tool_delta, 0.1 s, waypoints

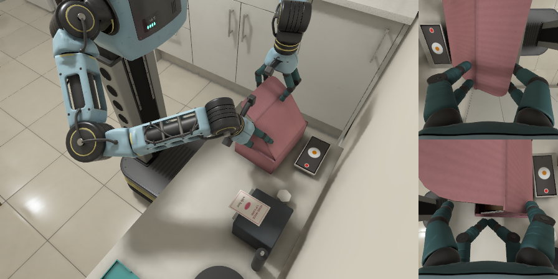R 94 644 501, 34 84 42, 79 -1 -61, 112, tips 19 -66 131, 19 70 129, -19 5 131, -19 -8 133. L 181 573 619, -4 100 -2, -81 -2 59, 58, tips 18 38 131, 19 -36 131, -19 -36 131, -19 36 131. Base. Camera 755, -2 80 60, 100 2 0

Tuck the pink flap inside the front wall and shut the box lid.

R500499501500500501493t500500500i500495503m500497499r500504498 L506499520500504500499t500499500i500500500m500501500r500499500 B500500500
